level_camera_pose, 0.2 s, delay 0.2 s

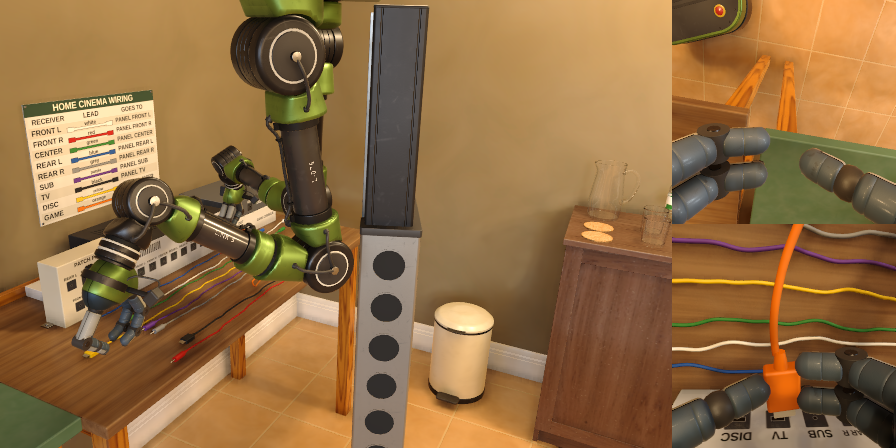R -314 614 1670, -12 99 -8, -26 -11 -96, 14, tips 0 -17 127, 12 15 130, -12 15 130. L -336 483 767, -11 99 7, -37 2 -93, 18, tips 0 18 129, 12 -17 131, -12 -17 131. Base. Camera 726, 1 33 94, 100 -3 0
R421653667488599492474489404014t500500500i500500500m500500500 L416621442489599507463502407018t500500500i500500500m500500500 B500500500

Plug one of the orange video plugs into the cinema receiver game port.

R420666690487599495459490409000t500515491i500485492m500484491 L416621442489599507464502407018
